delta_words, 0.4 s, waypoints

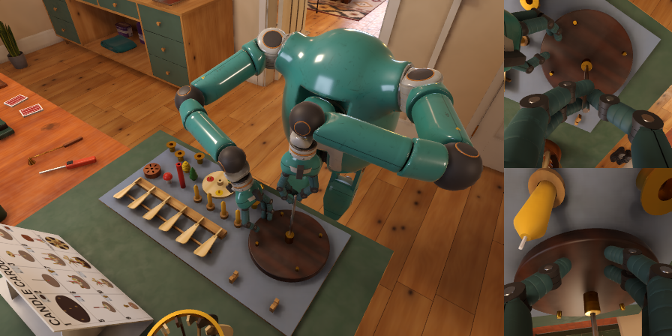R 31 802 601, 34 93 -14, 58 -9 81, 35, tips 0 -27 145, 12 25 147, -12 25 147. L 114 631 553, 0 100 0, 99 0 -17, 0, tips 0 8 144, 12 -2 145, -12 -12 147. Base. Camera 850, 0 69 72, 100 0 0

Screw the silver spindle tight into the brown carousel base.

R down 4 away 2 tipaway 1 tipright 1 open 3t500498500i500500500m500500500 L left 1 tipaway 0 open 17t500509500i500487501m500494500 B500500500
